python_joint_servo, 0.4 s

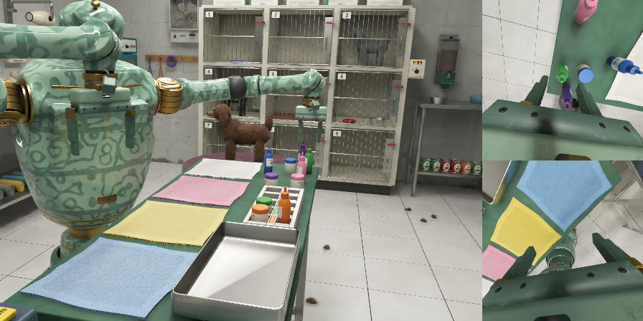R joints 133 35 -100 108 -99 110 -145, 453 -131 237, 0 0 -100, 0 -100 0, 110. L joints 86 99 -68 66 130 -117 -47, 313 729 136, 2 -1 -100, -81 -58 -1, 55. Torso joints 238. Base. Camera 1302 -501 430, -72 65 -24, 66 75 3
right.servo_j([2.320, 0.603, -1.740, 1.879, -1.733, 1.920, -2.523])
right.gripper.move(0.110)
left.servo_j([1.495, 1.721, -1.181, 1.158, 2.274, -2.050, -0.814])
left.gripper.move(0.055)
torso.move(0.238)
base.move(0.000, 0.000, 0.000)

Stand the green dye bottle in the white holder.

left.servo_j([1.445, 1.728, -1.307, 1.177, 2.226, -1.823, -0.922])
left.gripper.move(0.051)
